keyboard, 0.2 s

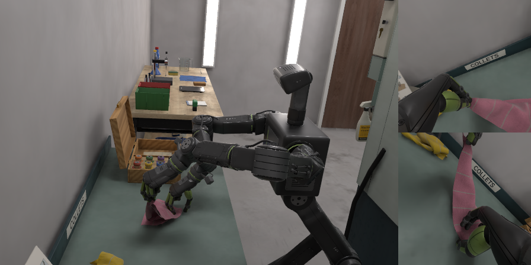R -26 776 1209, 1 100 0, -97 1 -26, 30, tips 15 24 124, 23 69 125, 6 69 125, -10 40 66, -21 39 60. L -119 631 1052, -13 99 10, 95 9 31, 0, tips 14 -40 126, 23 -44 124, 7 -53 128, -11 -43 56, -22 -41 51. Base. Camera 792, 2 35 94, 100 -7 0

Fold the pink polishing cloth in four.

R> z2 middle 0 1 1
